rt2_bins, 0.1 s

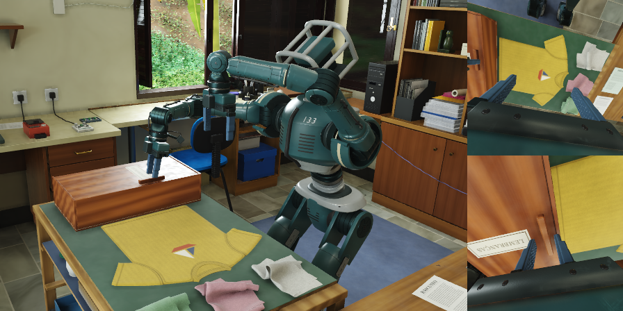R 539 -291 155, 19 0 -98, 1 100 0, 36. L 473 28 380, 0 0 -100, 0 100 0, 110. Base. Camera 1235 1148 764, -56 -76 -32, -81 58 3

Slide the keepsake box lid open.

0 129 128 127 128 128 128 171 128 128 128 128 128 128 0 128 128 128
